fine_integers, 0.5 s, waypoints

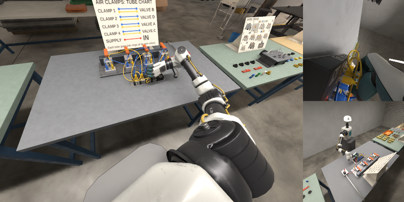R 544 -363 66, 82 43 -37, -46 89 1, 0, tips 17 38 105, 19 52 107, 7 45 63, -10 43 56, -22 41 51. Base. Camera 99 -49 504, 44 -38 -81, -59 -80 6
54440,-36310,6565,-4642,19038,3257,0,1664,3835,10460,1914,5248,10686,673,4455,6301,-993,4333,5568,-2166,4135,5104,0,0,0

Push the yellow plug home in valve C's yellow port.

54413,-36464,6567,-4619,19054,3226,0,1768,3733,10365,1914,5542,10491,673,4455,6701,-993,4233,5867,-2166,4035,5404,10,-4,0
